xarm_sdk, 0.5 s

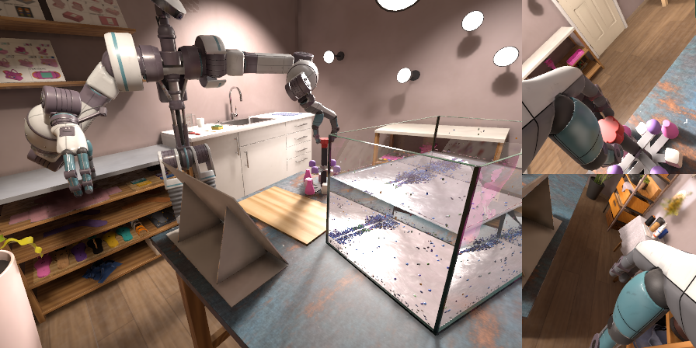R 447 -362 251, 0 0 -100, 100 0 0, 119, tips 21 -14 152, 30 130 154, 6 130 155. L 468 525 239, 1 0 -100, -17 -99 0, 45, tips 22 -25 153, 30 -90 154, 6 -91 154. Camera 1262 -199 470, -84 42 -34, 47 88 -7
right.set_servo_cartesian([447.0, -362.2, 251.1, -179.9, 0.1, 90.0])
right.set_gripper_position(850)
right.move_thumb(21.3, -13.6, 151.9)
right.move_index(29.9, 129.6, 153.6)
right.move_middle(5.7, 130.3, 154.5)
left.set_servo_cartesian([468.3, 524.7, 238.9, -179.9, -0.3, -9.7])
left.set_gripper_position(319)
left.move_thumb(21.6, -25.4, 153.1)
left.move_index(29.7, -90.2, 154.4)
left.move_middle(6.2, -90.7, 154.5)

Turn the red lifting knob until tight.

right.set_servo_cartesian([447.4, -362.2, 251.7, -180.0, 0.0, 90.0])
right.move_thumb(21.2, -13.5, 151.9)
right.move_index(30.0, 129.5, 153.6)
right.move_middle(5.7, 130.2, 154.5)
left.set_servo_cartesian([468.3, 523.0, 239.0, -180.2, 0.1, -33.2])
left.set_gripper_position(175)
left.move_thumb(26.2, -70.2, 137.2)
left.move_index(29.7, -60.6, 145.1)
left.move_middle(6.1, -75.3, 149.4)
